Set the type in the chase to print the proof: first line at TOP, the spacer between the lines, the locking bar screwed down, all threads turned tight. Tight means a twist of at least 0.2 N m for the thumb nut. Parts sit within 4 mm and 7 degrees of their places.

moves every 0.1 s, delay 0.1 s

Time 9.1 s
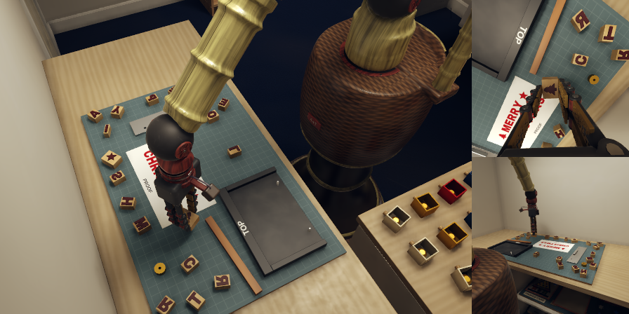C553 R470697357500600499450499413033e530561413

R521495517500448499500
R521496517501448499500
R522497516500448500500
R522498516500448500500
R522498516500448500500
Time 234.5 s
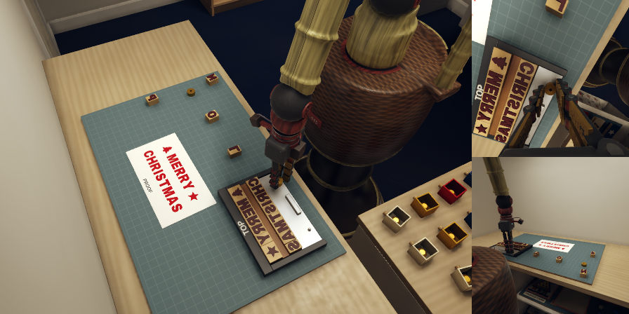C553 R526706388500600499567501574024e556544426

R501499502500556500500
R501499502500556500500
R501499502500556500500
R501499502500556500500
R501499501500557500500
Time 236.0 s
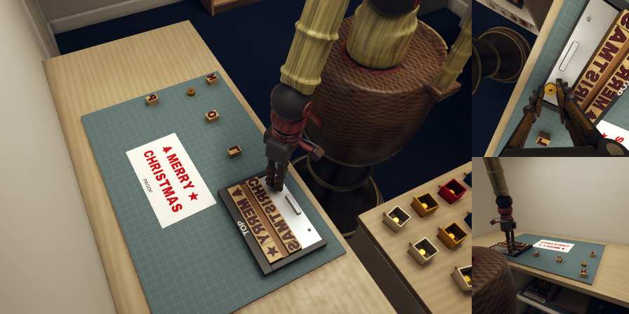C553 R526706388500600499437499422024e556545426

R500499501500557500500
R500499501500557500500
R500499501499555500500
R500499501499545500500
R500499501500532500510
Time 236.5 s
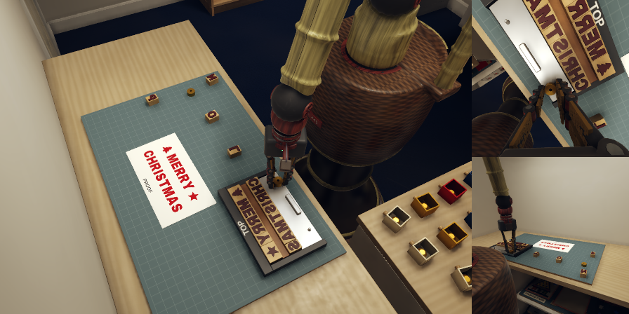C553 R526707388500600499401500513024e556545426

R500499501500517500500
R500499501500506500500
hold
hold
hold
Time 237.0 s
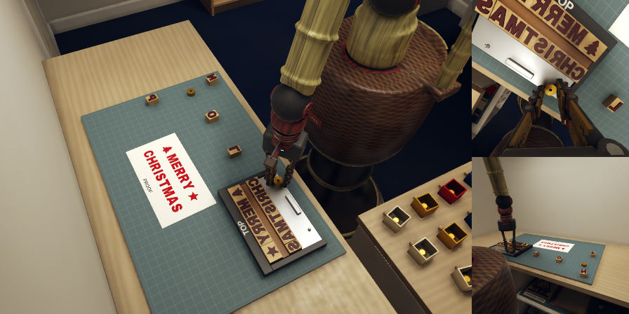C553 R526707388500600500409500542028e556545426

hold
hold
R501498501500489500500
R501498501500475500500
R500499501499459500500
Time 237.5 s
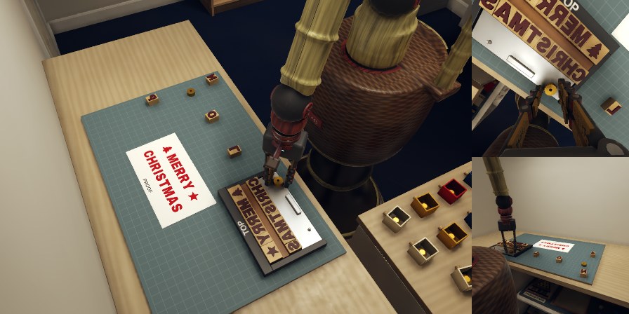C553 R526707388500600500405500532034e556545426

R500499502499448500500
R500498502500443500500
R500498501500442500500
R500498501500442500500
R501499501500442500500
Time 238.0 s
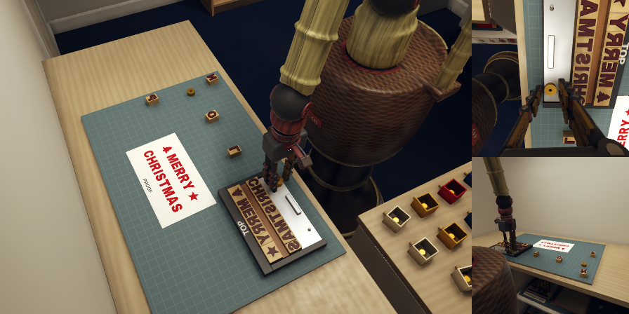C553 R526707388500600499420500441034e556545426

R500498501500441500500
R500498501500441500500
R500498502499442500500
R501499502499442500500
R501499502500442501500
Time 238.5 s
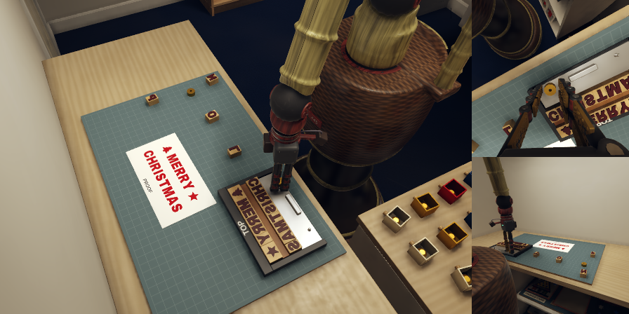C553 R526707388500600499513499401034e556545426

R500498501500441501500
R500498500500441500500
R500498501500444500500
R500499501500454500500
R500499502500466500481
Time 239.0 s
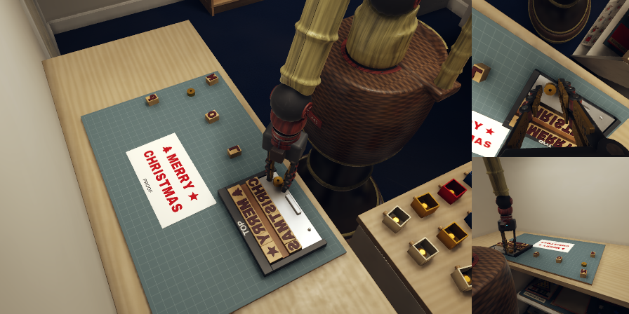C553 R526707388500600499592500461034e556545426

R500498501500482500500
R501498501500494500500
hold
hold
hold
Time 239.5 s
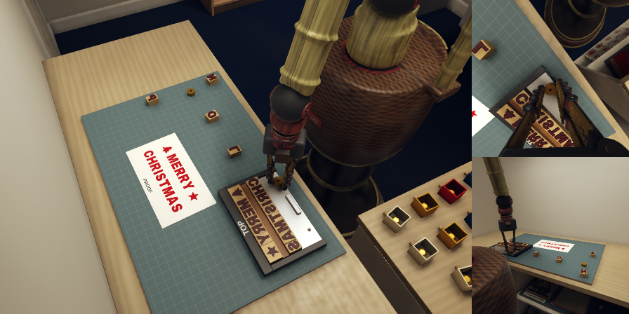C553 R525707388500600500599500483024e556545426

hold
hold
hold
hold
R501499502499511500500
R501499502499525500500
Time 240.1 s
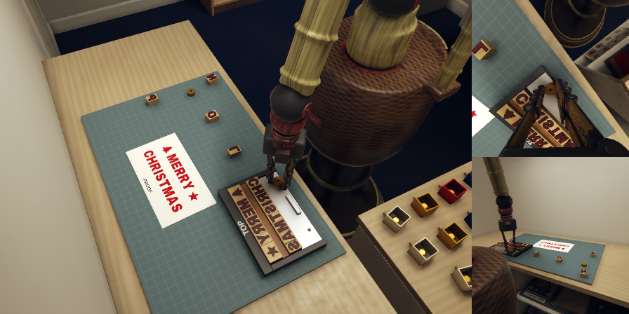C553 R526707388500600500598500483024e556545426

R501499501500540500500
R501499501500551500500
R501499501500557499500
R501499501500558499500
R501499501500558500500
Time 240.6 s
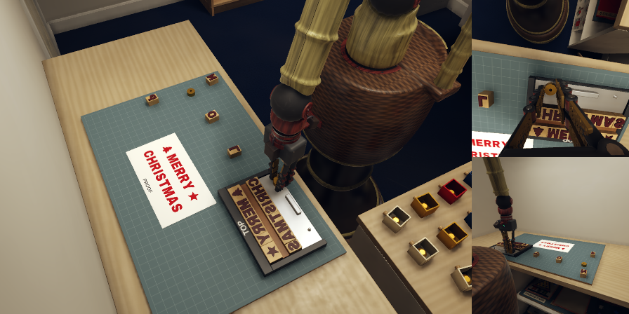C553 R525707388500600500553500415024e556545426

R501499501500558500500
R501499501500558500500
R501499501499557500500
R501499501499557500500
R501499501500558500500
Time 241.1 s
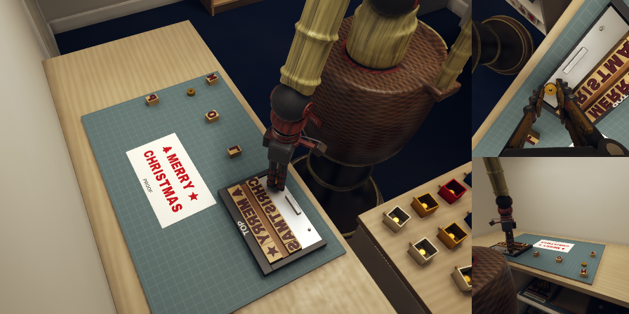C553 R526707388500600499453499411024e556545426

R501499501500558500500
R501499501499556499500
R500499501499546500500
R500499502500534500510
R500499501500519500505
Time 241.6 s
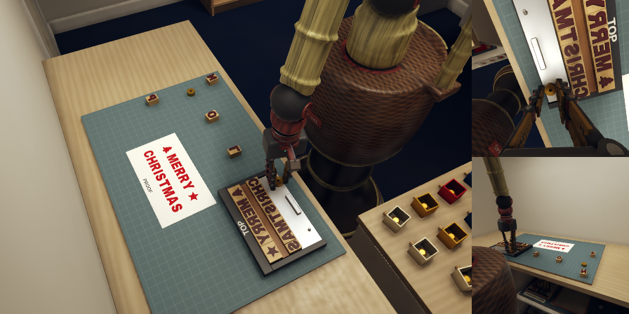C553 R526707388500600499401500484024e556545426

R500498502
hold
hold
hold
hold
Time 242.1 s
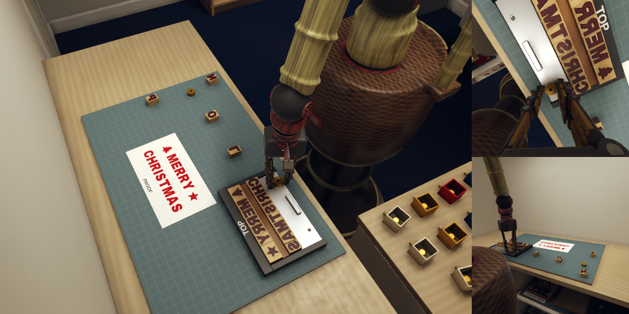C553 R526707388500600499400500495030e556545426

hold
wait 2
R500493501500490500500
R500488501500478500500
R500489501500465500500
R501495502500457500500
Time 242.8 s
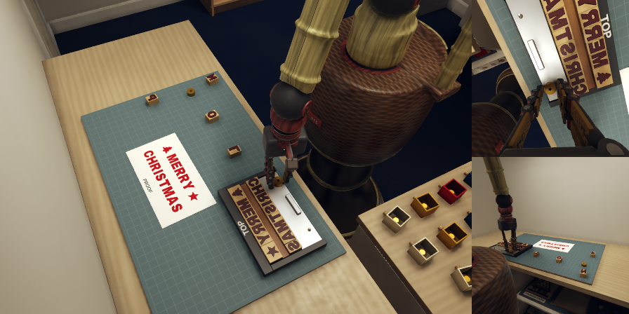C553 R525705388500600499402500480029e557543427

R501499501500461500500
R500499501500471500486
R500499501500484500500
hold
hold
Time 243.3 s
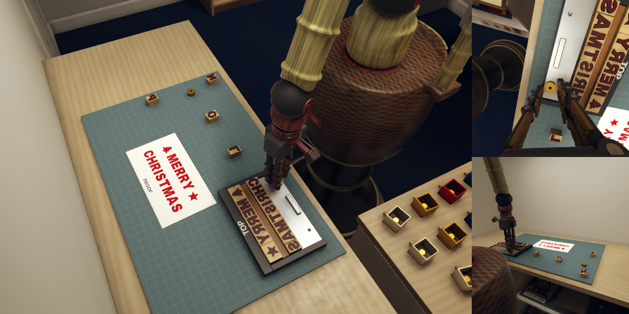C553 R525704388500600500429500430029e557543428

hold
hold
hold
hold
hold
R500501502
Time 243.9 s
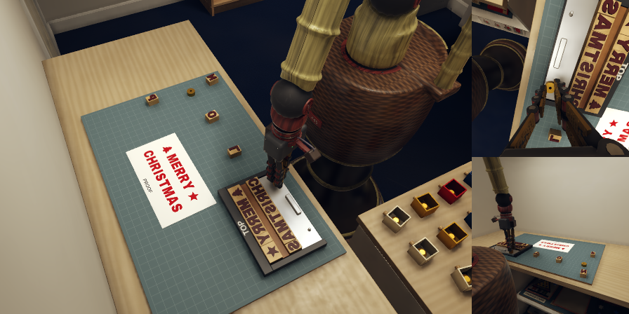C553 R526704388500600500429500430015e557543428

R500504502
R501507501
R501509501
R501513501
R501516501500501500500
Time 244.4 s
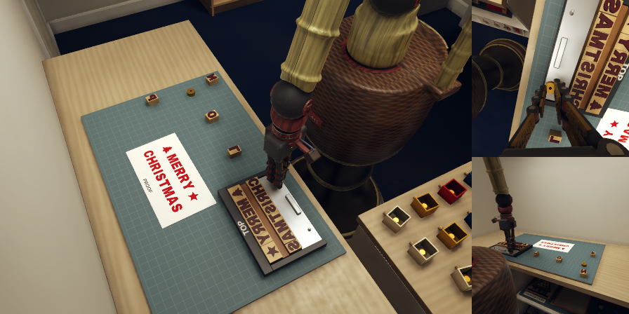C553 R526705388500600499429499430016e557544427

R501517501500508500500
R501517501500515500500
R501517501499520500500
R501517501499522500500
R501517501500522500500
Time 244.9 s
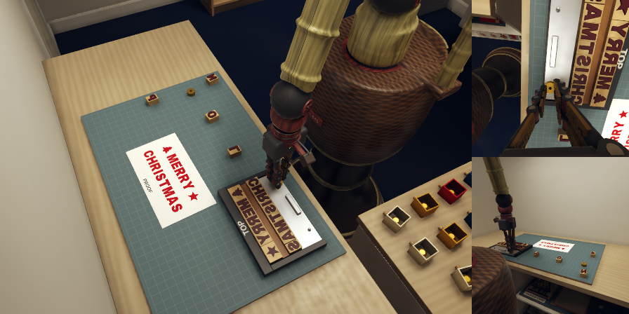C553 R525705388500600500418500443016e556544426

R501517501500521500500
R501517500499518500500
R501517500499514501500
R501517500499509501500
hold
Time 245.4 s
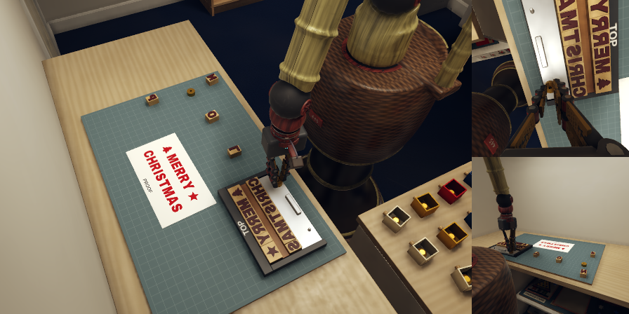C553 R525705389500600500404500472015e556544426

hold
R501511499
R501505499
R501497499
R501490500499501501521
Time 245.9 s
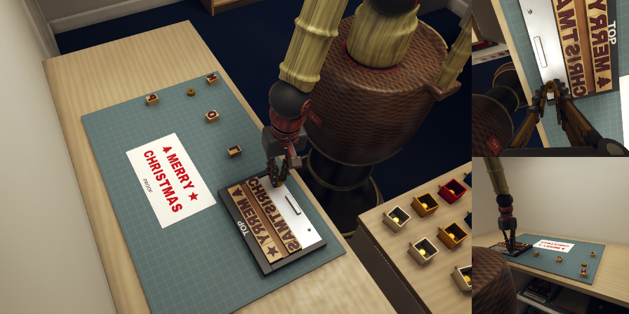C553 R525705389501600500403500474015e556544427

R498485507
R493484515
R484487527500500500500
R476491536500499500500
R468494544
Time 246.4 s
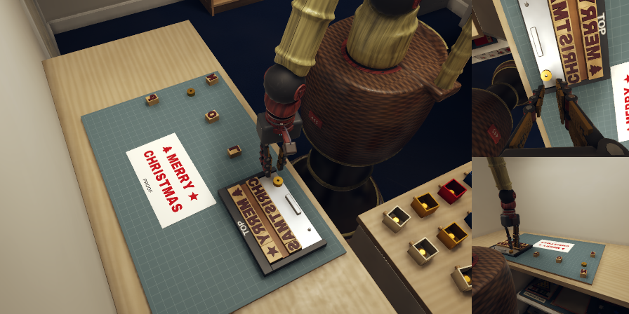C553 R522699394500600499403499475024e557540433

R465495549500499500500
R464495552501498500500
R463496553
R462497553501499501500
R463499553501499501500
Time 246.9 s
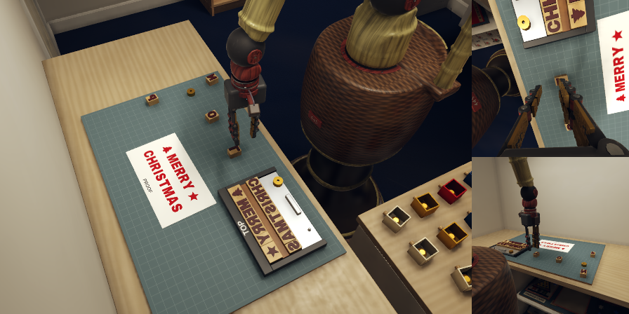C553 R501697421500600498404500472036e549538447

R464500553
R463500553501498501500
R462501553
R462502553
R463503553502499500500
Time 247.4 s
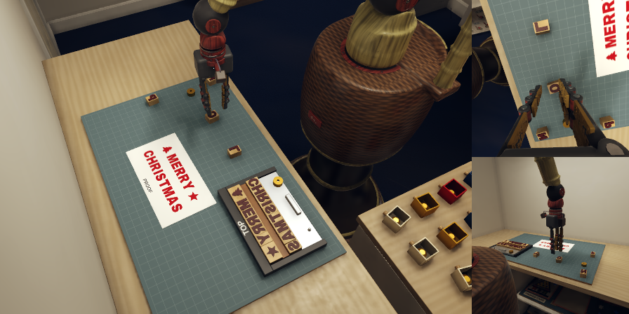C553 R481698449500600498405499470036e539541460

R464503551
R467505547501498501500
R472506540
R480507529
R488508517
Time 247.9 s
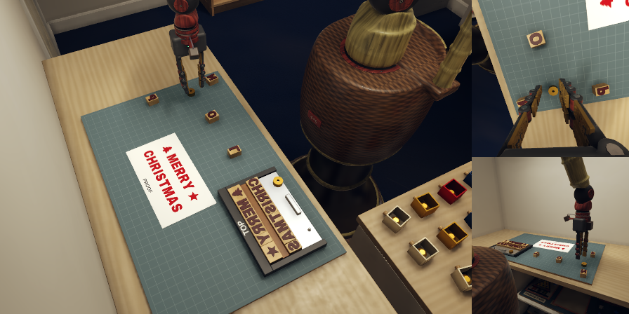C553 R464701473500600498405500468036e528547473

R495506507
hold
hold
hold
hold
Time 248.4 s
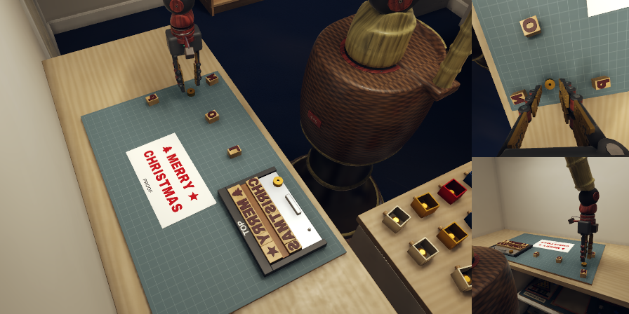C553 R462703476500600499405499468036e524550475

hold
R501498499
R502498498
hold
hold
hold
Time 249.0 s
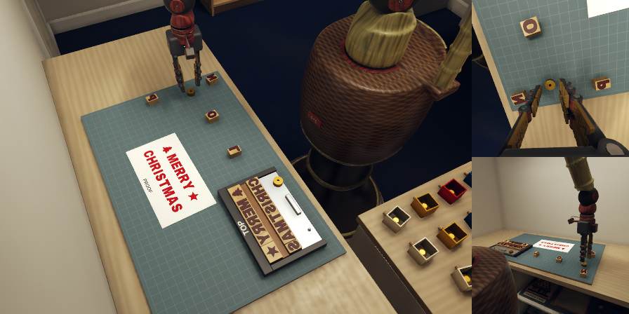C553 R462703475500600499405499468036e525550475

R501501500500502500500e499507499
R502505500501504500500
R502511500
R501512500
R501512500
R501507500
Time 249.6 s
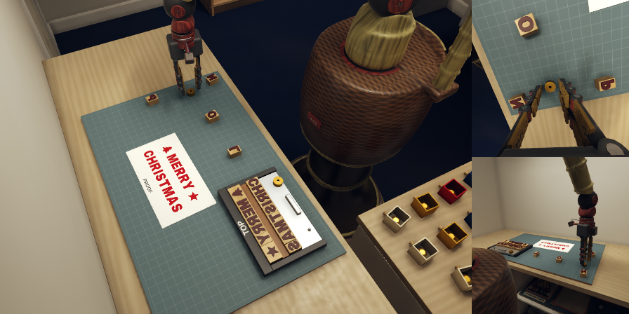C553 R462707475500600500404500471036e523553474

R501502500
hold
R502498499500501500500
R501498499500501500484
hold
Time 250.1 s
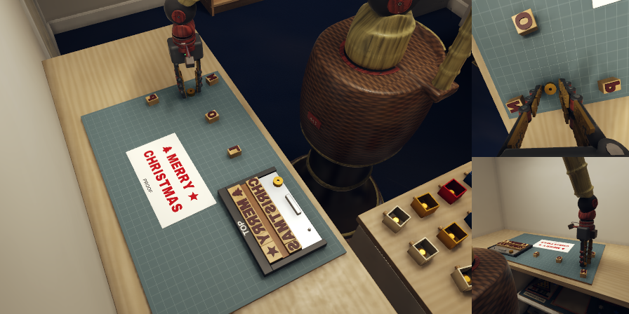C553 R462710475500600500404500472036e522555475

hold
hold
hold
hold
hold
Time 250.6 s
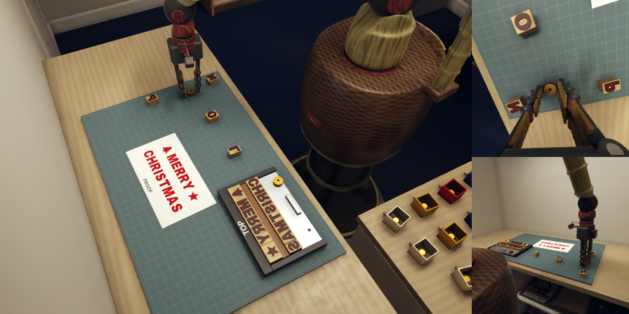C553 R462710475500600500404500472031e522555474

hold
hold
R502498500500500500495
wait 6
R501492500
R501486500
R501480500
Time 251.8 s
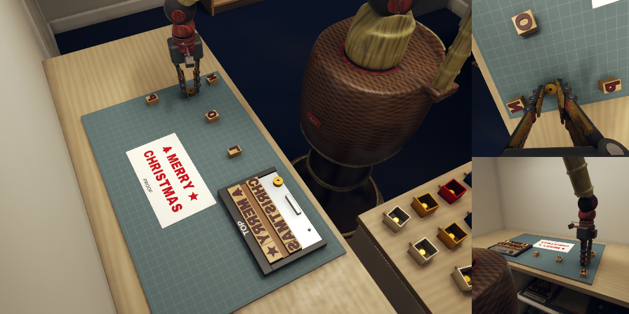C553 R462709475500600500404500472024e522554475

R502479499500499500500
R503482495500494500500
R507487490500488500500
R513491481500477500500
R519492473500466500500
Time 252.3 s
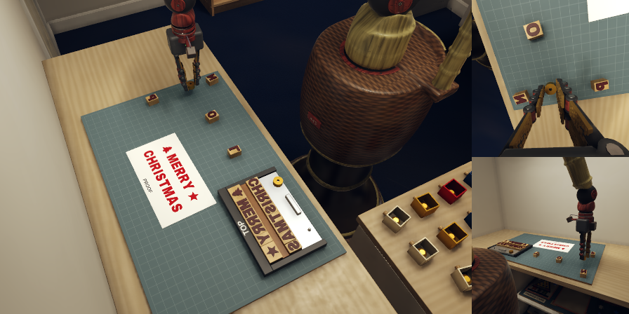C553 R463701473500600500407500464024e527549473

R524493465500457500500
R527493461499451499500
R528494460499449499500
R528495460499448499500
R528496459499448499500
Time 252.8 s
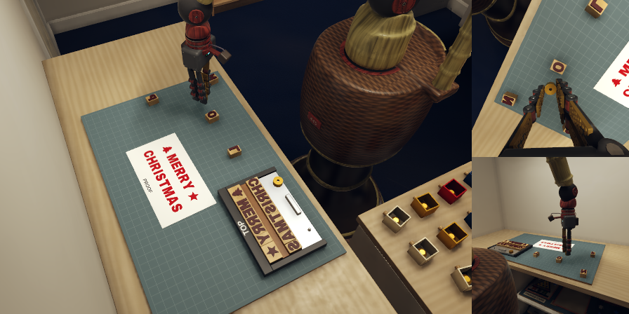C553 R473698458500600500451500413024e535544464

R529496459499448499500
R528496460499448500500
R528496460499448500500
R527496460499448499500
R527497459499448499500
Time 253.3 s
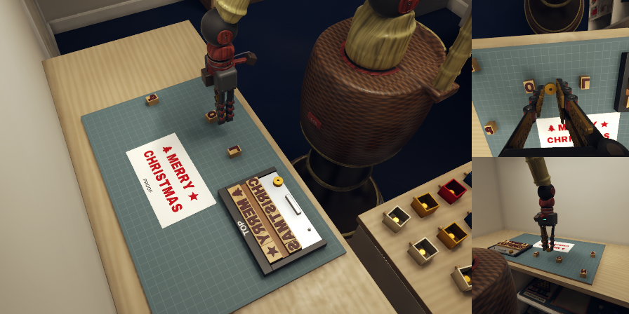C553 R490697434499600501551501414024e544540454

R527498459499448499500
R528498460499448499500
R528498460499448499500
R527498460499449499500
R527499460499448499500
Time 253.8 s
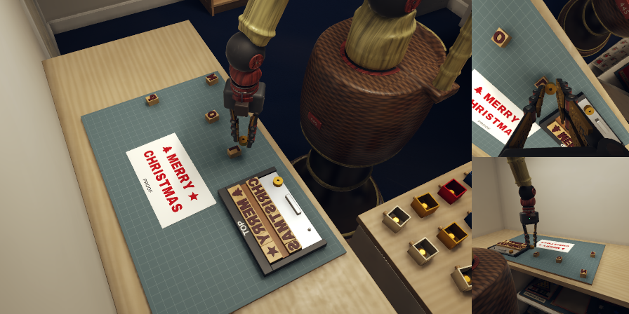C553 R504696412500600501600500492024e552539444

R527500460499448499500
R527500460499448500500
R527500460499448500500
R527500460499448499500
R527500460499448499500
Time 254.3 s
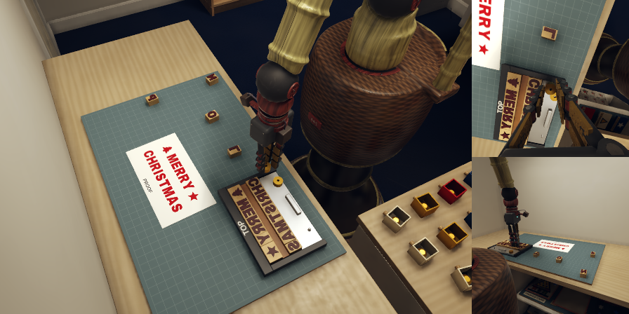C553 R519697391499600501565500576024e558540433

R526501460499448499500
R527501460499449499500
R527502459499449499500
R527502460499449499500
R524503464499453499500
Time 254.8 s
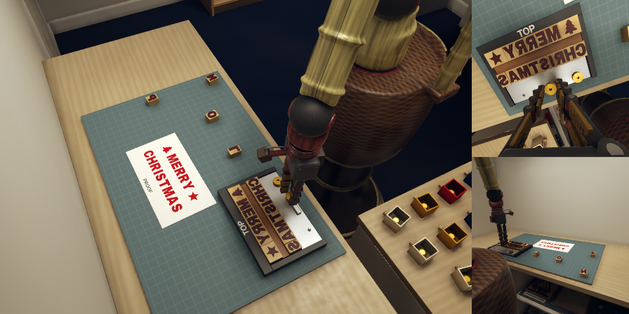C553 R533698369499600501476499597024e565543422

R520503469499460499500
R514505478499471499500
R509505487499482500500
R504503495499492500500
hold
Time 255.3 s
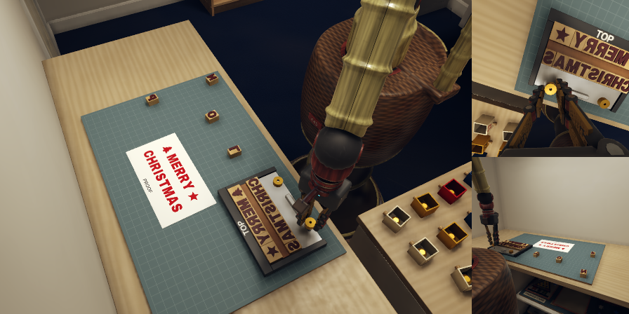C553 R543701355499600500423499563024e568547413

R500498501
hold
R500499501500500500500
hold
R500499502
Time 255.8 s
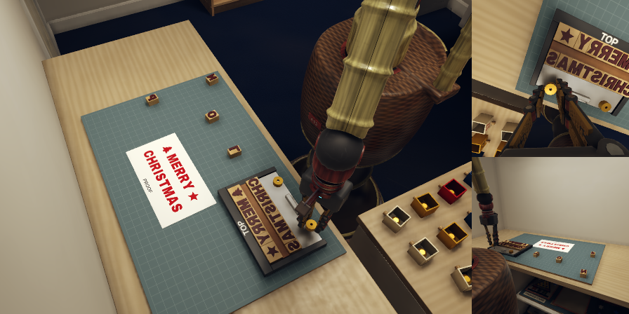C553 R543701355499600499421500562024e568548412

R501501502500501499500
R501503502
R500504502
R500503502
R500502501
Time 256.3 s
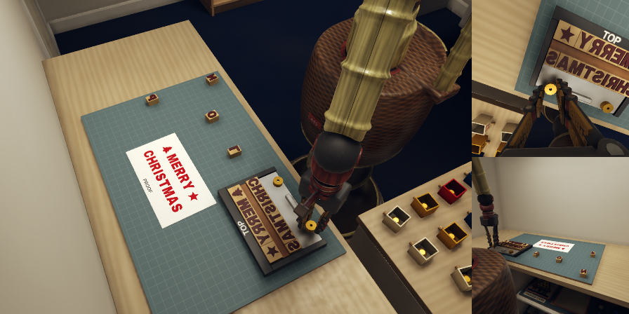C553 R543703355500600500422500563024e567549411

R500501501
R501501501
R501500501
R500500501
R501500501
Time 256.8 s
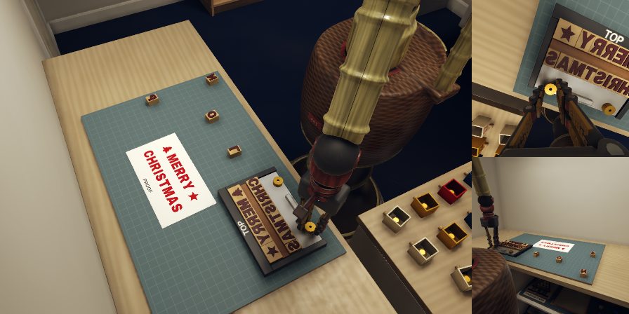C553 R543705355500600500422500563024e567550411

hold
hold
R501500501500511500500
R501500501499525500500
R501500501499540500500
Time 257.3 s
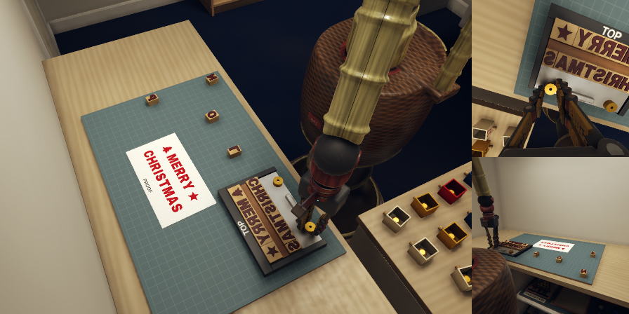C553 R543705355500600500429500570024e567550410

R501500501500550500500
R501500501500556499500
R501500501500557499500
R501500501500557500500
R501500502500557500500
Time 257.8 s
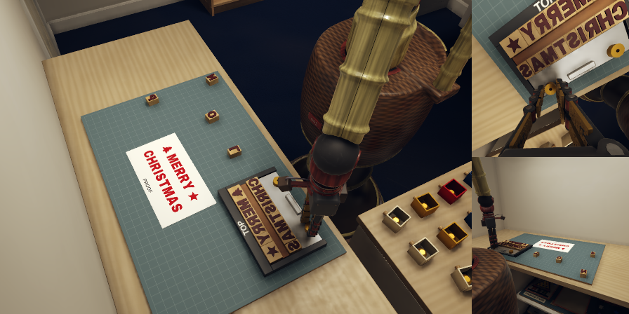C553 R543705355500600499513501599024e567550411

R501500502500557500500
R501500502500557499500
R501500502500557499500
R501500501500558500500
R501500501500558500500
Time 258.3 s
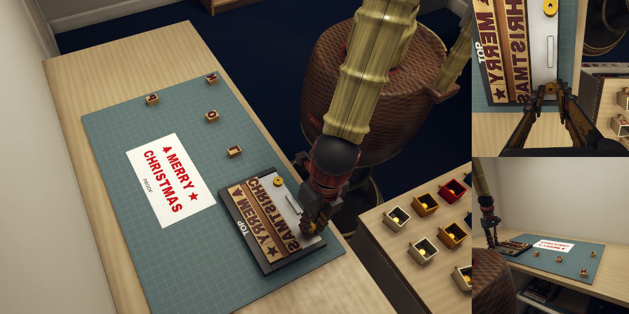C553 R543705355500600499587500549024e567550410

R501500501499557499500
R501500501499557499500
R502500501500557500500
R502500501500557500500
R502500501499557499500
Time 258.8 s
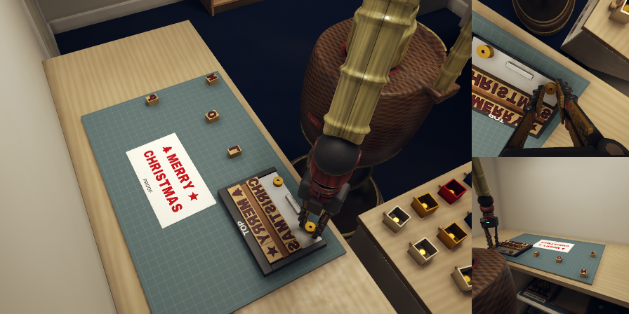C553 R543705355499600500587500450024e567550410

R501500501499558499500
R501500501499558500500
R501500501500557500500
R501500501499557499500
R501500501499557499500
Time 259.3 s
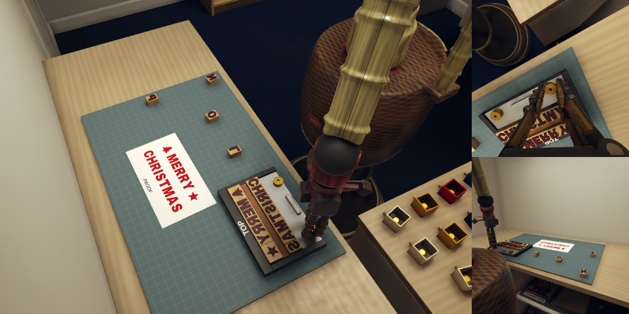C553 R543705355500600500492500400024e567550410

R501500500500557500500
R501500500500557500500
R501500500499557500500
R501500501499557500500
R501500501500556500500
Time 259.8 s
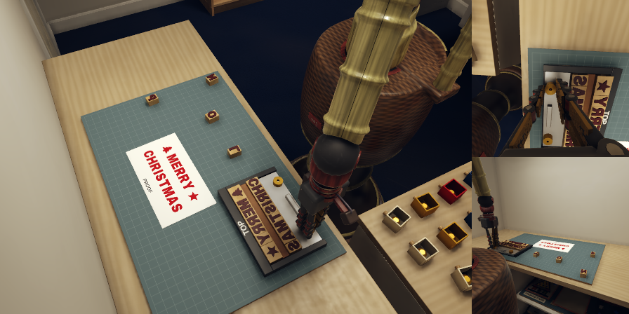C553 R543705355500600499411500455024e567550410

R501500501500546500500
R501500501500534500510
R501500501499519500500
hold
hold
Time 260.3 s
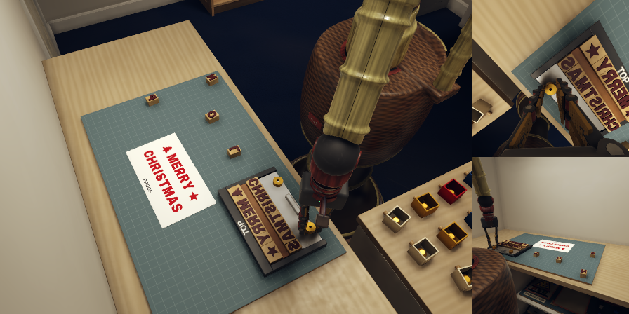C553 R543705355500600499401500515024e567550410

hold
hold
R500498502
hold
hold
